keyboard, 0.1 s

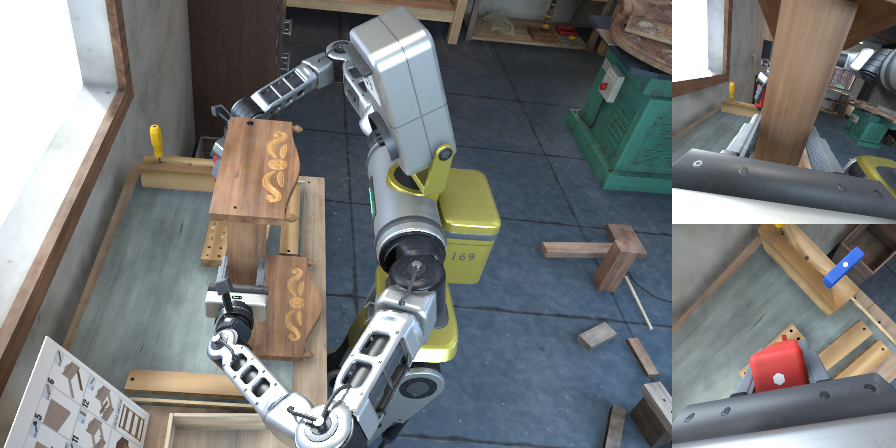R -190 957 1246, -32 93 19, 50 0 86, 42. L -90 869 824, 0 0 100, 100 0 0, 60. Base. Camera 1166, 7 67 74, 99 -11 0

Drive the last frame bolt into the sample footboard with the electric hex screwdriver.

R> d1 s1 x10 L> x10
